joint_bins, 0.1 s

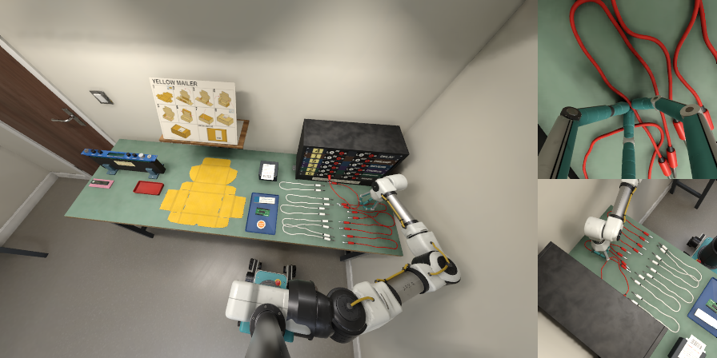R joints 70 66 -77 88 83 -79 -108, 584 -500 833, 5 4 -100, -63 78 1, 2, tips 0 -3 201, 12 6 200, -4 5 201. Torso joints 352. Base. Camera 74 1 1861, 50 9 -86, 16 -99 -1

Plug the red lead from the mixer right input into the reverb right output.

128 128 128 128 127 128 127 0 128 128 128 127 128 128 128 128 128 128 128 128 128
